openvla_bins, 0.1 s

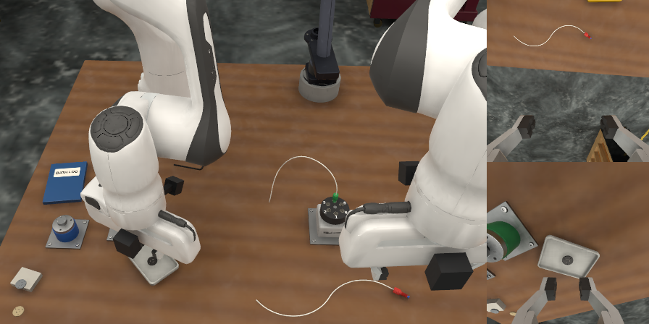R -165 146 823, 0 69 73, 89 34 -32, 27. L 208 126 562, 0 68 73, 100 -3 3, 80. Camera 755, 0 -68 -73

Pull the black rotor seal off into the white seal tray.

128 122 121 128 128 128 86 128 128 128 128 128 128 255
